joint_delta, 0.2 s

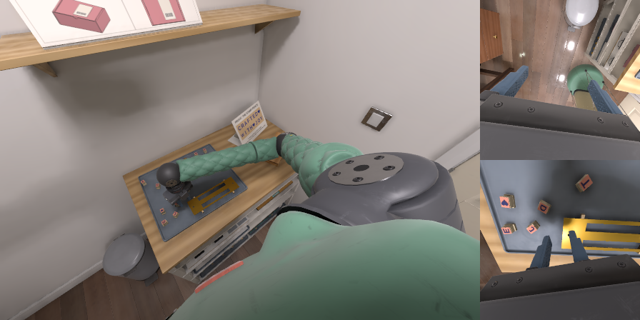R joints 45 38 -74 120 53 -96 62, 552 -66 79, 0 0 -100, 24 -97 0, 33. L joints -9 83 3 128 80 -89 38, 522 507 284, 0 0 -100, 0 -100 0, 110. Torso joints 827. Base. Head -38 49. Camera 121 -44 783, 50 -41 -76, -62 -78 1

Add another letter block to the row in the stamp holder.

R493434502478479472585500 L500500501501500499501500 B500500500 E501500
